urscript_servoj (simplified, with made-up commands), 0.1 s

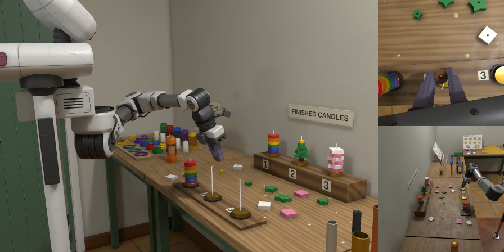R joints -63 101 75 132 93 92 -86, 656 -9 166, 36 10 -93, 27 -96 0, 21. Torso joints 579. Base. Camera 161 -1128 483, 32 93 -17, 94 -33 -3
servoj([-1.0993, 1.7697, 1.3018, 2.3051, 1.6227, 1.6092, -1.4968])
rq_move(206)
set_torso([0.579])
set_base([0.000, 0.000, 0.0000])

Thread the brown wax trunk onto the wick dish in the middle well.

servoj([-1.1024, 1.7692, 1.3000, 2.3138, 1.6209, 1.6096, -1.5024])
rq_move(221)
